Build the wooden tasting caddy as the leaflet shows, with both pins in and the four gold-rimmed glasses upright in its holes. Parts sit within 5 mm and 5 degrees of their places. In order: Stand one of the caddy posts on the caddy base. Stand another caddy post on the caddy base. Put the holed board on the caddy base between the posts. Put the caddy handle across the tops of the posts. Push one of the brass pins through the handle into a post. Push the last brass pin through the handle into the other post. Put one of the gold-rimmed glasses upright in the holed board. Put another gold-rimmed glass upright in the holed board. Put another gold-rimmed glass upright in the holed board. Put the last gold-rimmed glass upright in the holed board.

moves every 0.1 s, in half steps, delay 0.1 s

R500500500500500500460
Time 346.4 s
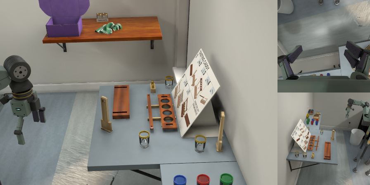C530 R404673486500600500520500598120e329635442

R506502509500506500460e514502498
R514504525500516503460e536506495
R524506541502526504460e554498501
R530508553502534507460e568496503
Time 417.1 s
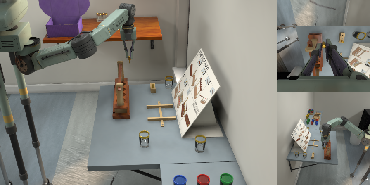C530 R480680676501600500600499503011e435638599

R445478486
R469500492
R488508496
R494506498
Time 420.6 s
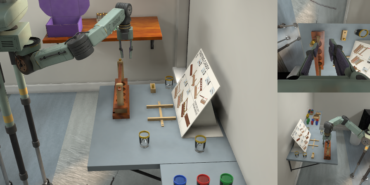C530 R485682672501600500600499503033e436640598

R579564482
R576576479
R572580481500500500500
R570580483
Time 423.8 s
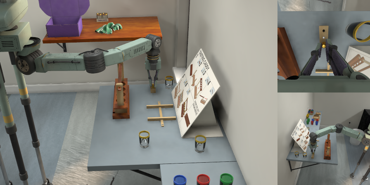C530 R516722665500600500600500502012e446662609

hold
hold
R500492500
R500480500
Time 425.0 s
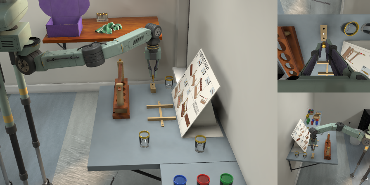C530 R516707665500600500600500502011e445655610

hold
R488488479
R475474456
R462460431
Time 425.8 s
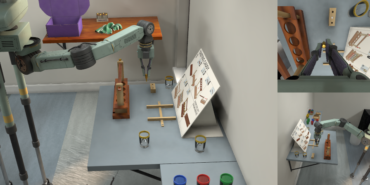C530 R504695645501600500600499502011e434648589

R456450405
R462452404
R465452404
R466454402
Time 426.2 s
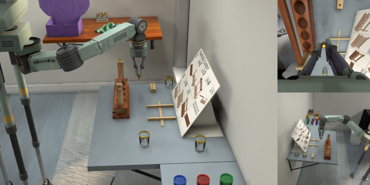C530 R496685625500600500600500502011e422644577

R466454402500498500500
R458458406
R448464416
R432478437
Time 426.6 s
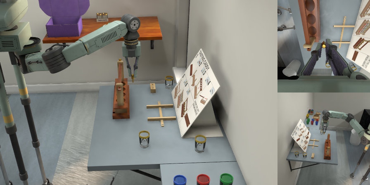C530 R487676606501600500600499503011e409641567

R424492461
R440510483
R466518495
R487518500
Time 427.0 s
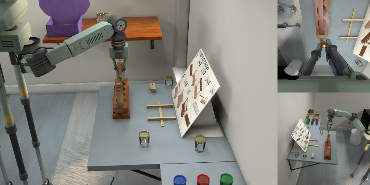C530 R475677601501600500600499503011e398642561

R494510501
R497504500
R497502500
R500502500
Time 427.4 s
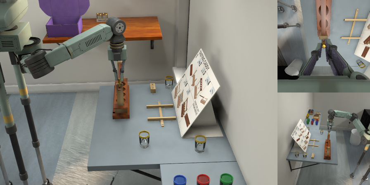C530 R474678601500600500600500503011e397643560

hold
hold
hold
R499504502
R497508500502500501500
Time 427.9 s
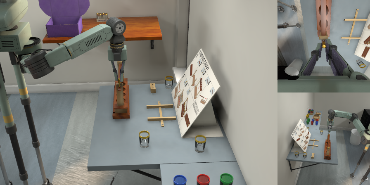C530 R474679601500600500600500503011e397643560

R498512499
R500512500
R500516500
R500520500
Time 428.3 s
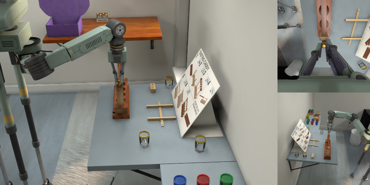C530 R474681601500600500600500503011e397644559

R500520500
R500514500
R500508500
hold
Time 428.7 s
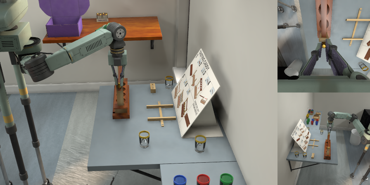C530 R474685601500600500600500503011e397646559

hold
R500500500
hold
hold
R500500500500500500510
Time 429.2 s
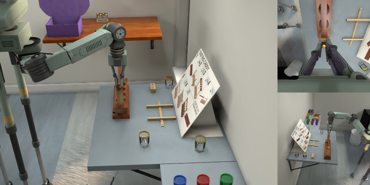C530 R474685601500600500600500503011e397646559

R500498500500500500509
hold
hold
hold
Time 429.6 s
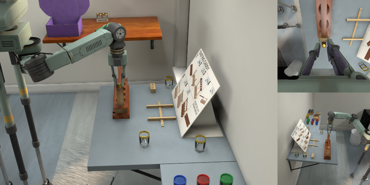C530 R474684601500600500600500503021e397646559

hold
hold
hold
R504486498503502500500
R510472493506508499540
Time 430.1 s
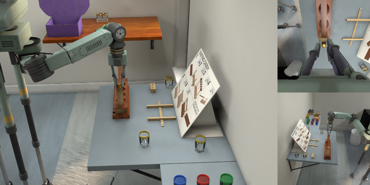C530 R474684601500600501600500503020e397646559

R522472484510516500540
R532482474513524500540
R540488467517528498540
R544486465520532497539
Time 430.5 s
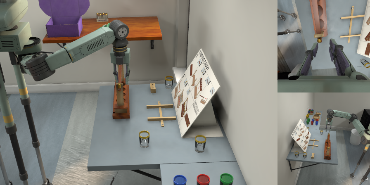C530 R480679596501600510599500488044e398646559

R546486465521532496500
R546486465519534494500
R545488466518534493500
R545490466519534492500
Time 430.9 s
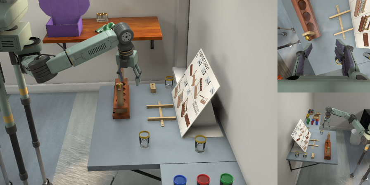C530 R489676589508597523593500465074e401648560

R544496465519532492500
R544500465517532490500
R541504468516532489500
R538508469515534486500
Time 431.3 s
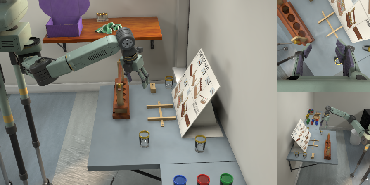C530 R498676582521592532583501444074e401652559

R538512469515534486500
R538514469515534486500
R538518469515534484500
R537520468513532482500
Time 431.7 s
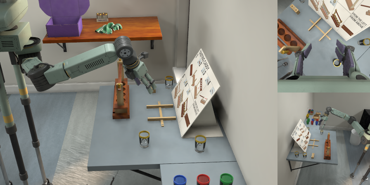C530 R506679575538586535567500426074e398657556

R537522470513532482500
R537524470512534484500
R537524470510534483500
R537524468509534482500
